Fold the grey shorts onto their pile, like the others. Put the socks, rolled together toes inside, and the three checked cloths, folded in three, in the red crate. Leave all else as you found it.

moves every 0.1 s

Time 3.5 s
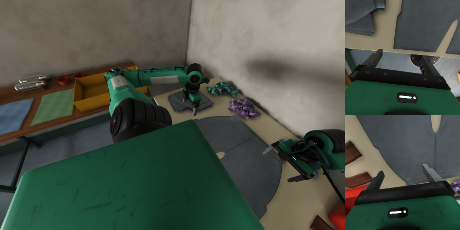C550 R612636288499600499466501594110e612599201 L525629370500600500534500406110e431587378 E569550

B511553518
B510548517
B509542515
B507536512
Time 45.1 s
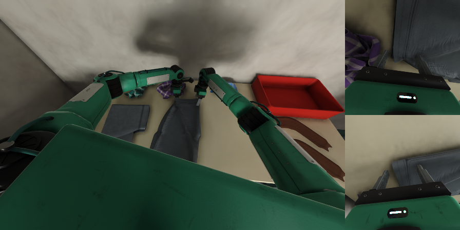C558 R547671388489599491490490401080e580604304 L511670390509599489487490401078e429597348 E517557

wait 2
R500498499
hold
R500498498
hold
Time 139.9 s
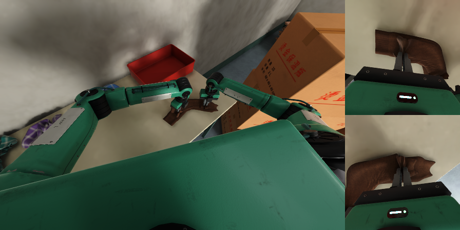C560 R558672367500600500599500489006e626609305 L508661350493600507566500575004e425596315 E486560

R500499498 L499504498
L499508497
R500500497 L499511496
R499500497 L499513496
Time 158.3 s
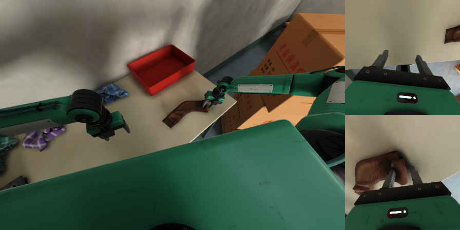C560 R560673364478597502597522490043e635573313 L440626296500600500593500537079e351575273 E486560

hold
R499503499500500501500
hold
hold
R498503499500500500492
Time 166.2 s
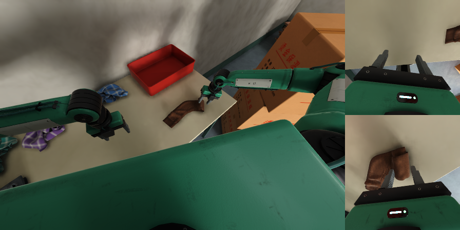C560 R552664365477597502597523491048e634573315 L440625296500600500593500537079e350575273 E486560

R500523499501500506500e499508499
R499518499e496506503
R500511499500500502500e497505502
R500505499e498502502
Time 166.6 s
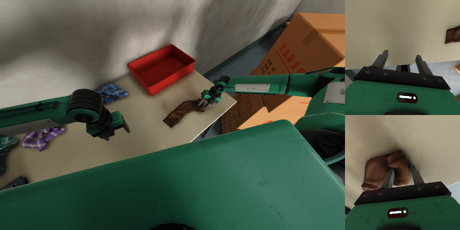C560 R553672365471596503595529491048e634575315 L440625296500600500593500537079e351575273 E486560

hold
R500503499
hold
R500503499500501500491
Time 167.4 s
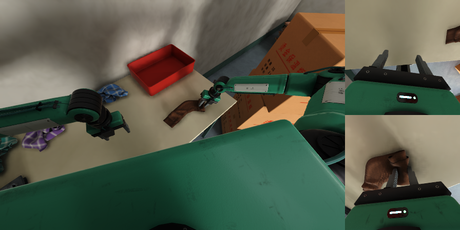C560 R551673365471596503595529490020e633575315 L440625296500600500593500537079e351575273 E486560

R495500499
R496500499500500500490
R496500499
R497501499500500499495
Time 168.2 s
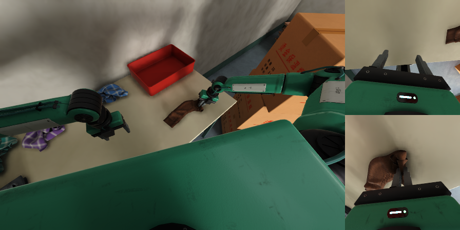C560 R549672366471596503595530490008e632576317 L440625296500600500593500537079e351575273 E486560

hold
R500501499
hold
R500499499500500498500
R499498499500499496500
R497496500500498492500
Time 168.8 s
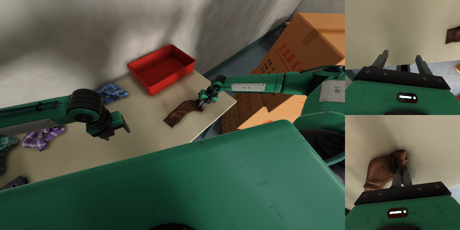C560 R548672365474597502596526491008e631576318 L440625296500600500593500537079e351575273 E486560

R497493500500498489500
R496491499499498486500
R495490499499497484500
R495491499500496484500
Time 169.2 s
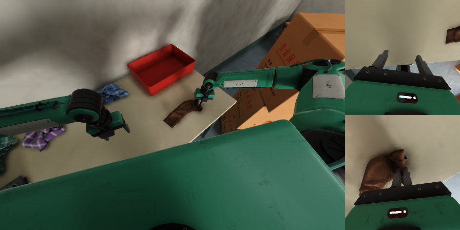C560 R547669365492600500600508494008e625575324 L440625296500600500593500537079e351575273 E486560

R496492499500496484500
R496493499501496483500
R495494499501496483500e470496522
R494494499501495484500e467496522
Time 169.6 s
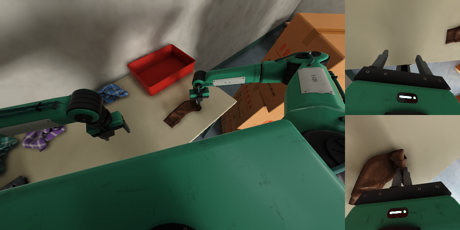C560 R545666365519598501598481501008e614574333 L440625296500600500593500537079e351575273 E486560

R494494499501495484500
R494495498501496484500
R494496498501496484500
R493497498502495484500
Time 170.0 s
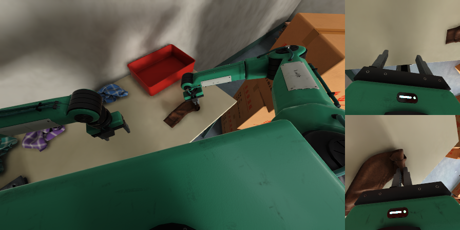C560 R542665365542591504591458508007e601573341 L440625296500600500593500537079e351575273 E486560

R493497498502495484500
R493498498503495484500
R492500498503495484500
R492501497503495485500
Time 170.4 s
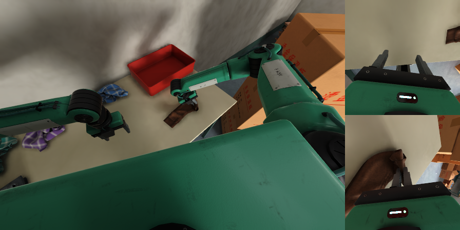C560 R539664365559580510579440512007e586575346 L440625296500600500593500537079e351575273 E486560

R492502497503496485500
R492502497503496486500
R493502497502496488500
R495502498502497491500
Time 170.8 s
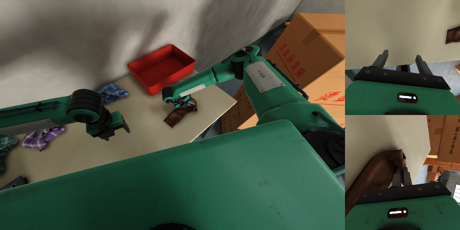C560 R535666364574565517563424514007e573578349 L440625296500600500593500537079e351575273 E486560

R498501498501498495500
hold
R501499499500500499500
hold
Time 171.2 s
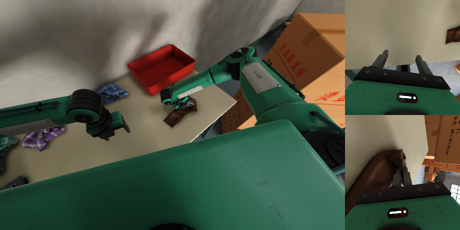C560 R535666364577562518560421514007e569579349 L440625296500600500593500537079e351575273 E486560

hold
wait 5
R499499499500500502508
R498498499499500503523
R499497499499500503500
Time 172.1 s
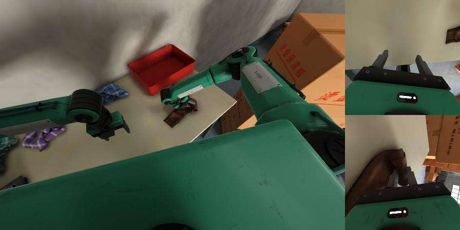C560 R534666363575564517562423515030e570579349 L440625296500600500593500537079e351575273 E486560

R499497499500500503500
R499498499500500502500
R500499499
hold
hold
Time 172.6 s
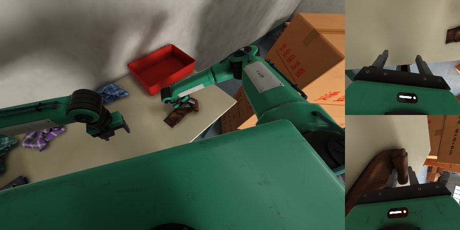C560 R534665363573566517564425515030e571578349 L440625296500600500593500537079e351575273 E486560

hold
hold
R502499499
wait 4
R497499499500500501500
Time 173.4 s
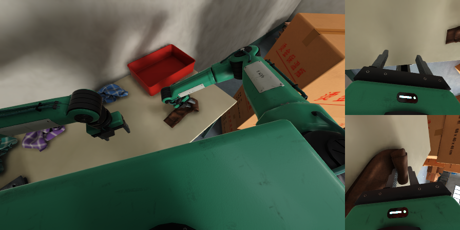C560 R534665363573566517564425515030e571578349 L440625296500600500593500537079e351575273 E486560

R492498497500500502500
R486495495499500504500
R482493494498500505504
R484491496498500507500
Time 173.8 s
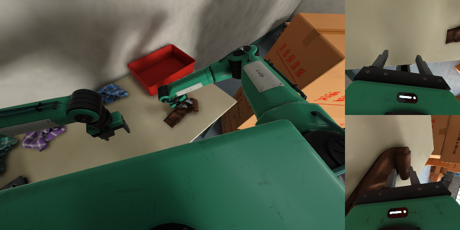C560 R527663362569571516569429516034e570578349 L440625296500600500593500537079e351575273 E486560

R489489496498500510506e508490501
R496486498497500514500
R501483499496500517506
R506483500495500518500
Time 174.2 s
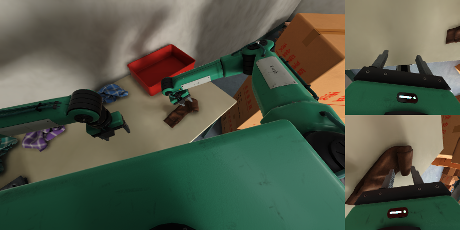C560 R526657361552585513582447519046e579573349 L440625296500600500593500537079e351575272 E486560

R508485501495500518506
R509490502495500518500
R510495502495500519504
R514499503495500519500
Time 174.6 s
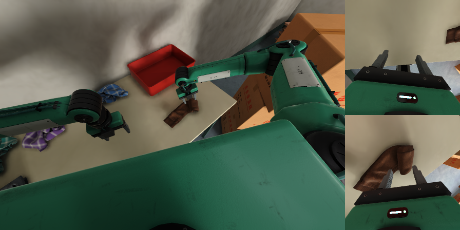C560 R529654362530595507593469522056e598570343 L440625296500600500593500537079e351575272 E486560

R518500503495500518503
R519500503496500516500
R517500504497500514500
R513501503497500510500
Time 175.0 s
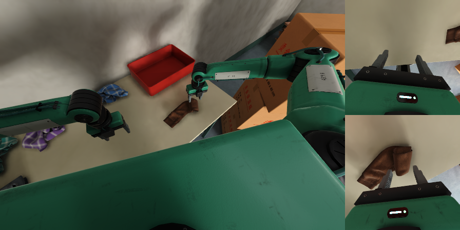C560 R537654364504600501597496523059e616570333 L440625296500600500593500537079e351575273 E486560

R508500502498500506500
R504500500
hold
hold
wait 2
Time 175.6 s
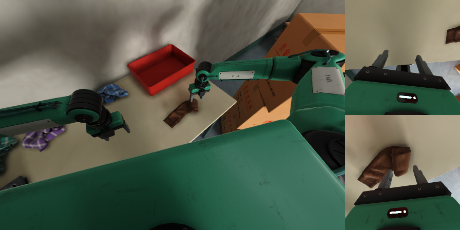C560 R539654365500600500597500523059e620570330 L440625296500600500593500537079e351575273 E486560

hold
R499499499
hold
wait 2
R501501499500502502500
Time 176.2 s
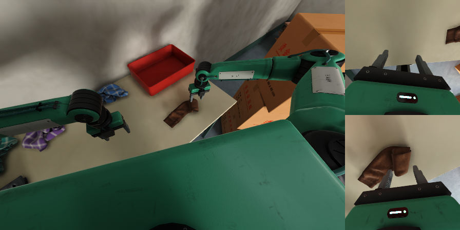C560 R538654365500600500597500523059e619570330 L440625296500600500593500537079e351575273 E486560

R503503499499503504500
R506507499499505507500
R507511499498507511497
R506515498498509513500
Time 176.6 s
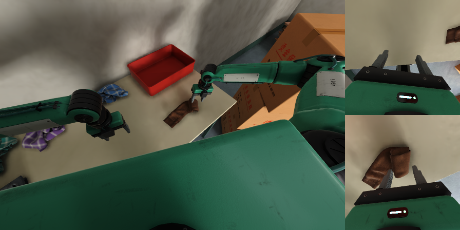C560 R541659365487599498598513514056e624572326 L440625296500600500593500537079e351575273 E486560

R504518499498509513500
R502519499498506510500
R500520499499503507500e501508497
R499520499e498505501
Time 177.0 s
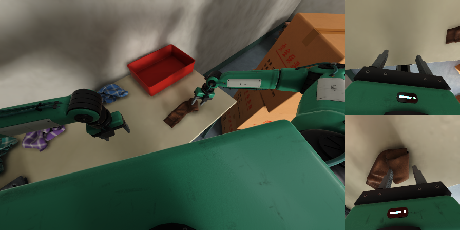C560 R541668365474597498596526506056e628576321 L440625296500600500593500537079e351575273 E486560

R499518499500500502500
R500513499
R500508499
hold
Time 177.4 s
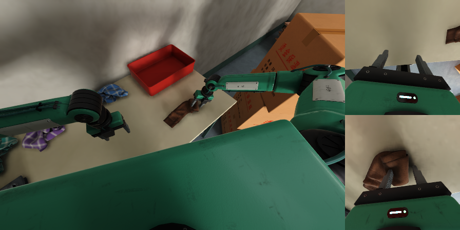C560 R541672365473596498596527506056e627578322 L440625296500600500593500537079e351575273 E486560

R499503498
hold
R500502498500500501500
hold
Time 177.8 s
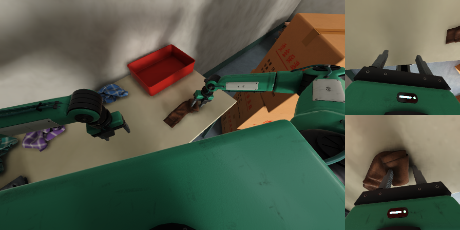C560 R542672365473596499596527506056e627578322 L440626296500600500593500537079e351575273 E486560

hold
R498502498500500500489
R496502498500500500477
R494502498
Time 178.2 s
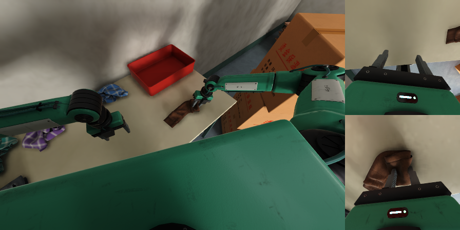C560 R540673365473596498596527506033e626578322 L440625296500600500593500537079e351575273 E486560

R495500499500500501490
R496500499500500500490
R496501499500500500490
R496501499500500500490
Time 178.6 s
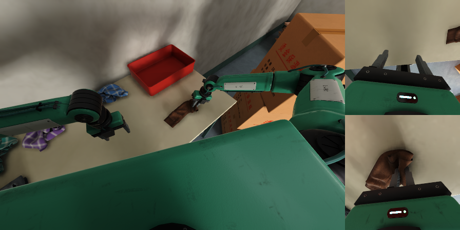C560 R538672365472596498596528506015e625579323 L440625296500600500593500537079e351575273 E486560

R496501498500500499492
R495501498500500499493
R496502498500500500495
R497502499500500500495
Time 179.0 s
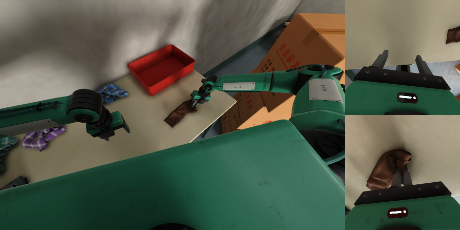C560 R537672365472596498596528506009e625579324 L440625296500600500593500537079e351575273 E486560

hold
hold
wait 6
R500500498500500498500
R499498499500499496500
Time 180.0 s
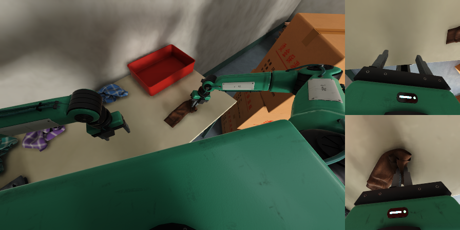C560 R537672365474596498596527506008e624579324 L440625296500600500593500537079e351575273 E486560

R498496499501498492500
R497493499502496489500
R495491498502495487500
R495490499502495486500
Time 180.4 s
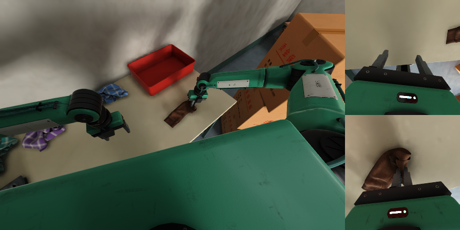C560 R535669364489599499599511512008e619578328 L440625296500600500593500537079e351575273 E486560

R495491498502494485500
R495491498503494485500
R495492498504493486500
R495493499505492486500e474492517
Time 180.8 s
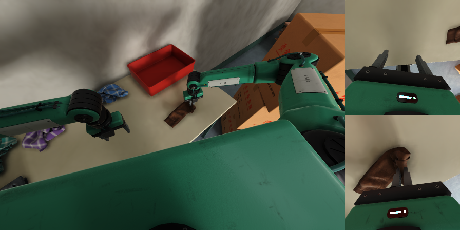C560 R533666364511599503597489522008e610576335 L440625296500600500593500537079e351575273 E486560

R495494498505492486500
R494494498505493486500
R494495497504493487500
R494496497504492487500
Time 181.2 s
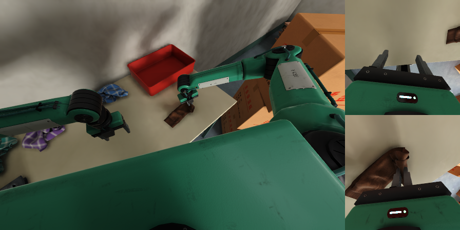C560 R530664363530595512590468531008e599574342 L440625296500600500593500537079e351575273 E486560

R495497496505492486500
R495497496505492487500
R495497495506492487500
R495498495507493488500
